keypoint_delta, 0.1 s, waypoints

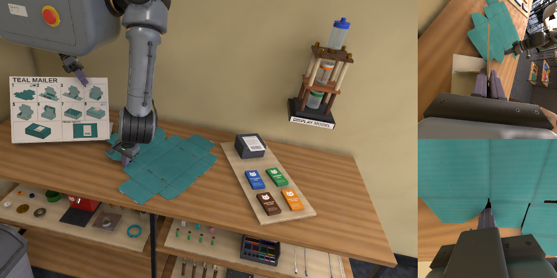R -288 822 938, -16 98 9, 89 18 -42, 0. L -534 587 1233, 60 71 -38, 5 -50 -86, 11. Base. Camera 836, 6 57 82, 99 -10 0

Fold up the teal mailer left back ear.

R499501502495500496505501496 L511504487489507498494496480 B500500500
